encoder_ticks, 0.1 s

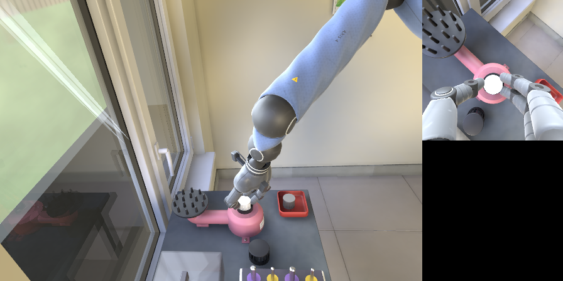R joints -44 133 32 115 -66 -2 -73, 733 -483 889, 23 -28 -93, -77 -63 0, 30, tips 0 -28 176, 15 24 178, -15 26 177. Torso joints 555. Base. Camera 701 139 1510, 14 -83 -54, -99 -10 -11
1548,3561,2412,3360,1300,2023,1221,30,0,-28,176,15,24,178,-15,26,177,555,0,0,2048

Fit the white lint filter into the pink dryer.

1545,3560,2411,3359,1304,2020,1221,16,0,-27,176,15,23,178,-15,25,177,554,0,0,2048
